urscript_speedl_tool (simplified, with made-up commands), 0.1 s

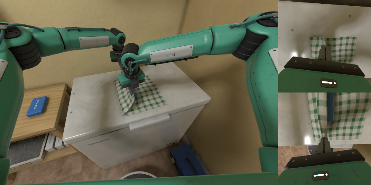R -38 387 387, -5 99 10, 90 0 43, 2. L -112 387 616, 1 98 19, 99 -4 16, 2. Base. Camera 1368, 0 71 70, 100 0 0

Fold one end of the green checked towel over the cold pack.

right: speedl(in_tool([-0.037, 0.187, 0.130, 0.01, -0.05, 0.02]), a=5)
right: rq_move(255)
left: speedl(in_tool([-0.004, 0.183, 0.141, -0.06, 0.15, 0.07]), a=5)
left: rq_move(255)
set_base([0.000, 0.000, 0.00])
